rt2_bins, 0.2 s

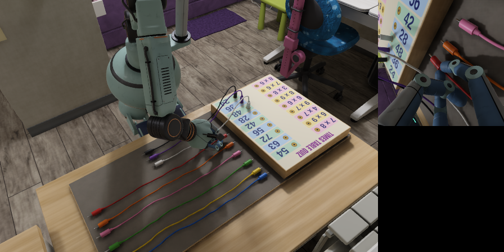R 432 8 38, 0 73 -69, 0 -69 -73, 14, tips 0 28 101, 8 3 145, -8 3 145. Base. Camera 948 -387 780, -61 34 -72, 54 84 -7

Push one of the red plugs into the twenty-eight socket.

0 128 134 152 102 127 128 255 128 128 128 128 128 128 128 128 128 128 128 128
